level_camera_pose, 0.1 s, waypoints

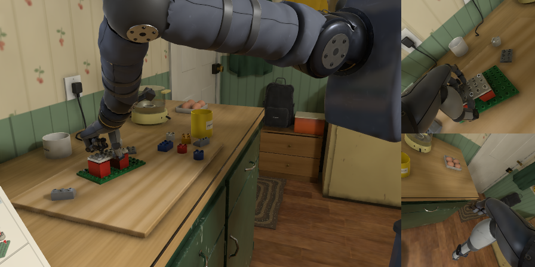R 392 137 1175, 0 100 0, -49 0 87, 96, tips 15 -12 123, 21 106 124, 4 106 125, -13 107 122, -28 104 102. L -242 331 805, 2 99 14, 80 7 -60, 26, tips 18 -20 106, 17 -77 107, 6 -45 63, -10 -43 56, -22 -41 51. Base. Camera 390, 0 31 95, 100 0 0
R598534544500600500451500587096t500500500i500500500m500500500r500500500l500500500 L439583451502599514580507440026t500500500i500500500m500500500r500500500l500500500 B500500500

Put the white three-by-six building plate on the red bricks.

R597534544500600500451500587096 L439590451504599514580505440010t500482494i503519494l501501501 B501500500
